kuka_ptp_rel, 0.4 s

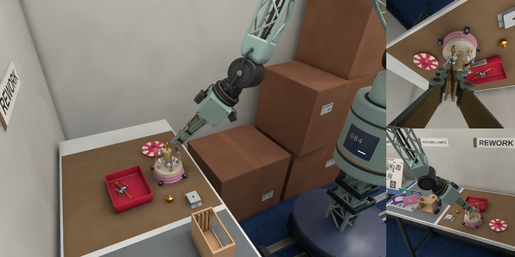R joints 6 43 117 -125 23 153, 875 -193 143, 50 -37 -79, 60 80 0, 2. Torso joints 160. Camera 1135 501 668, -35 -77 -54, -91 42 0

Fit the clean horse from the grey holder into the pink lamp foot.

PTP_REL {A1 -0.13, A2 0.40, A3 -0.16, A4 0.45, A5 0.33, A6 0.17}
GRIP(0.0)
